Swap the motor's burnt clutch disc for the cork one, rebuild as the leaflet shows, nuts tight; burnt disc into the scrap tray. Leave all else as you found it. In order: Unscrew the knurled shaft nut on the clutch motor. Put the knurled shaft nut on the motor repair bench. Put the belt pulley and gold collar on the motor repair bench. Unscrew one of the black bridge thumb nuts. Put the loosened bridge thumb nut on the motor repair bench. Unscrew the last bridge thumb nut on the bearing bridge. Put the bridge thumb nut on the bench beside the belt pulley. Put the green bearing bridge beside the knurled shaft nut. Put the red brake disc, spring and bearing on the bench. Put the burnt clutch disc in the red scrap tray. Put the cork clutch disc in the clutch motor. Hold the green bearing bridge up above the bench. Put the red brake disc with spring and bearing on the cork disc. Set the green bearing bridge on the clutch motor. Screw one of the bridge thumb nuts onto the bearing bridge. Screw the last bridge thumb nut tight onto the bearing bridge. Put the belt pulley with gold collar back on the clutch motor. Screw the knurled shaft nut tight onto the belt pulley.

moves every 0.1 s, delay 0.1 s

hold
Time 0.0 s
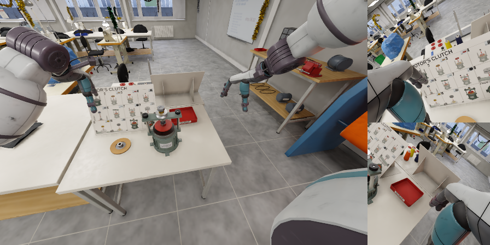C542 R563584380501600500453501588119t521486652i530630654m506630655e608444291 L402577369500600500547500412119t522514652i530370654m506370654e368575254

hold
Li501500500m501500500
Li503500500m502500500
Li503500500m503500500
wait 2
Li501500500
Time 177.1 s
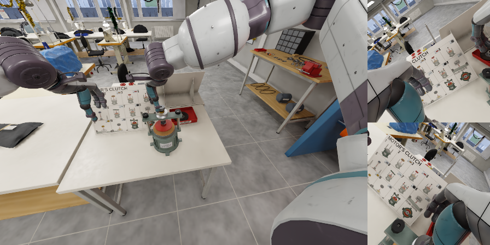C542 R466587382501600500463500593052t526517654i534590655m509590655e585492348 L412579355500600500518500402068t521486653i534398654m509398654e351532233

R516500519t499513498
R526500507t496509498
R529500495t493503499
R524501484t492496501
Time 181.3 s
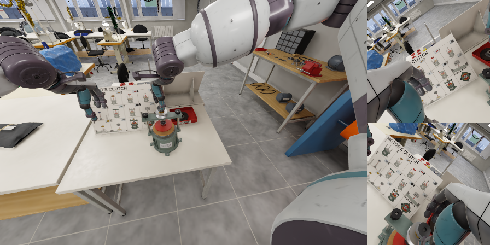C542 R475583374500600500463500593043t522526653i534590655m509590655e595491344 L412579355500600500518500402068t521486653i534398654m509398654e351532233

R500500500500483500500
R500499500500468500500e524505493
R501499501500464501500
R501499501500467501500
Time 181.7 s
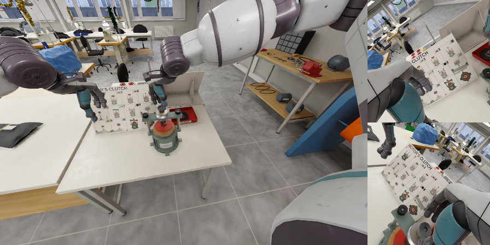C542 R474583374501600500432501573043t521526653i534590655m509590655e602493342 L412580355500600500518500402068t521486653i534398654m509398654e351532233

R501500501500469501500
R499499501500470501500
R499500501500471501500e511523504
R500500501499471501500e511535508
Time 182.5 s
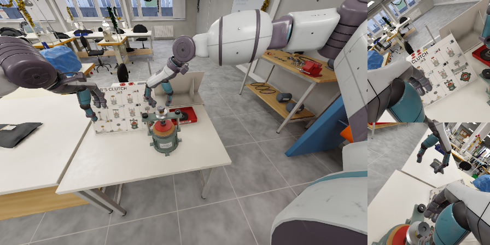C542 R475583374500600501400500492043t521526653i534590655m509590655e607511346 L412579355500600500518500402068t521486653i534398654m509398654e351532233

R499500499499480500500
hold
hold
hold
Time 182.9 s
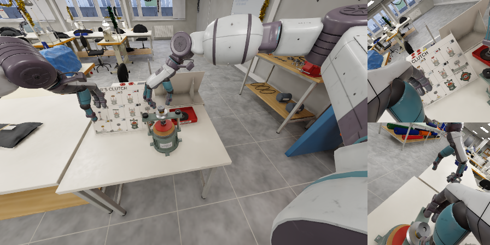C542 R475583373500600500403500474043t521526653i534590655m509590655e605514348 L412580355500600500518500402068t521486653i534398654m509398654e351532233

R499508499t500501500i500498500m500498500
R499516499t500505500i500494500m500495500
R499517500t500508500i500491500m500491500
R500511501t500510500i500495500m500495500
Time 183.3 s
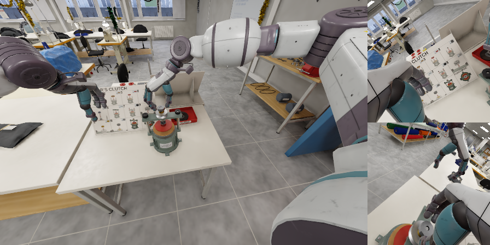C542 R474588373500600500403500474034t522530653i534584655m509585655e604516348 L412580355500600500518500402068t521486653i534398654m509398654e351532233

R500505500t500499500i500494500m500495500
Rt500502499i500498499m500499499
Rt501514496i499492498m500493497
Rt503528492i498487496m499488495
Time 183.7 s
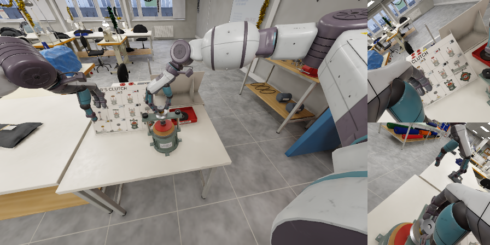C542 R474589373500600500403500474028t521532653i534580654m509581654e604516349 L412579355500600500518500402068t521486653i534398654m509398654e351532233

Rt504534489i498485495m499485494
R500499500500502500500
R500499500500514500500t503533488i498484495m499485494e508494495
R500500500500527500500
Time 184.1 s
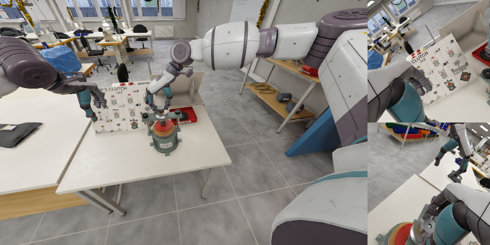C542 R474589373501600500402500482025t521534653i534579654m509580654e605515348 L412579355500600500518500402068t521486653i534398654m509398654e351532233

R500499500500532500500
R499499500500530500500t505531489e505475491
R499500501500529500500
R500500501500528500500t508532488m499483493
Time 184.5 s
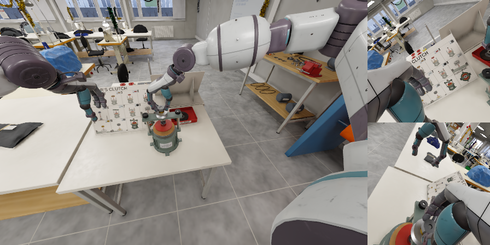C542 R474590373501600499404501527024t518535652i534577654m509581654e607505344 L412579355500600500518500402068t521486653i534398654m509398654e351532233

R500500501500528500500e498488497
R500500501500530500500t509532489m499482493e500510503
R501500501500533500500e497518507
R501500502500537499500t512531490
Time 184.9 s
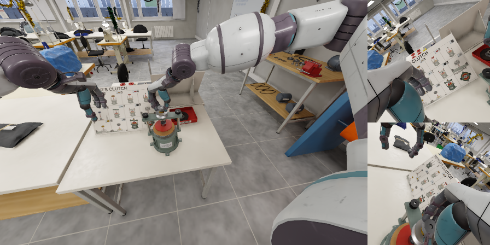C542 R474589373500600499420500559022t515536652i535576654m508582654e607504344 L412579355500600500518500402068t521486653i534398654m509398654e351532233

R501500501500539499500e475495509
R501500501501537499500t515529491i496488496
R500500501500494500500t518528491
L502499501
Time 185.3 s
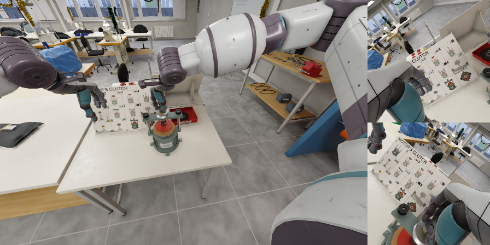C542 R474589373500600499446500584021t511536651i535574653m508582654e602505347 L412580355500600500518500402068t521486653i534398654m509398654e352532233

R503500501t522530490i497491496
hold
Rt517529490i496487495
Rt513522494i497490497m500486495
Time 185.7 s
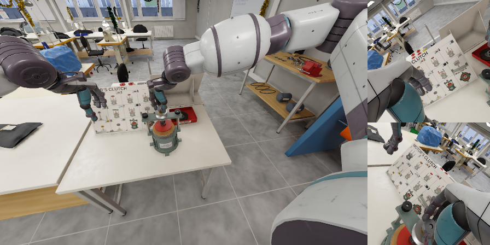C542 R474589373500600499438500579022t516536652i535576654m508582655e603505346 L412579355500600500518500402068t521486653i534398654m509398654e351532233

R501500501t505508498i499497499m500495498
R501499501t501500500i500501500m500501500
Rt500499500i500501500
Ri500501500
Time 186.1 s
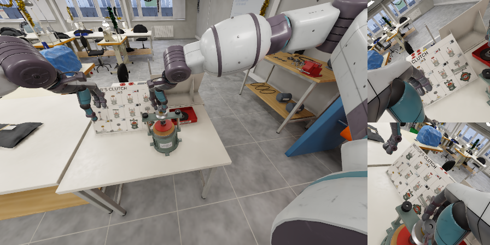C542 R474589373499600499439500579026t515535652i536578654m508584655e603505346 L412579355500600500518500402068t521486653i534398654m509398654e351532233

R500500500t501500500i499501500m500501500
R500498500t501498500i499503500m500503500
R500489500t503494500i499508500m500507500
R501478500t505489501i499513500m501509500
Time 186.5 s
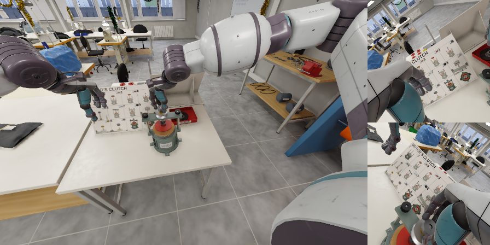C542 R474587373499600499439500579033t516531652i535583654m508587655e603504345 L412579355500600500518500402068t521486653i534398654m509398654e351532233

R504473499500501500500t504489500i499514500m501510499
R510475500500503500500t503489500i499511500m501510499
R525482501500506500500t501494500m500506499
R541488503500509499500m500502500e535507484
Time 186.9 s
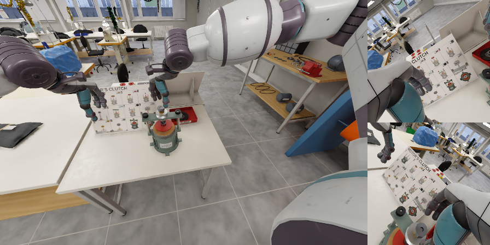C542 R479577373499600499443500582059t521519653i534597654m509599654e609501342 L412579355500600500518500402068t521486653i534398654m509398654e351532233

R551494504500511499500e542515481
R555498504500511500500t501500500
R556500503499511499500
R555502503499512499500
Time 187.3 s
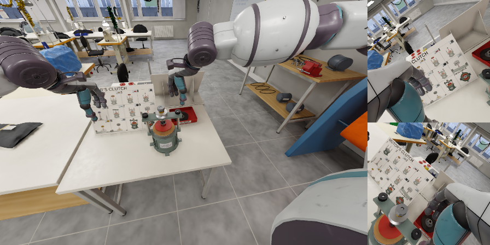C542 R501575375499600499457500590060t521518653i534598654m509599654e628508332 L412579355500600500518500402068t521486653i534398654m509398654e351532233

R555503503500512499500
R555505503500511498500
R555505504500511498500
R553506504500511499500
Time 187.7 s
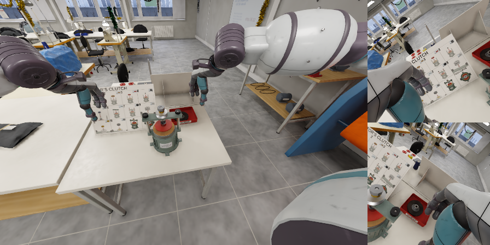C542 R525577376500600500473500596060t521518653i534598654m509599654e645520320 L412579355500600500518500402068t521486653i534398654m509398654e351532233

R545505503500510499500
R535505502500508499500
R519503501
R506502501
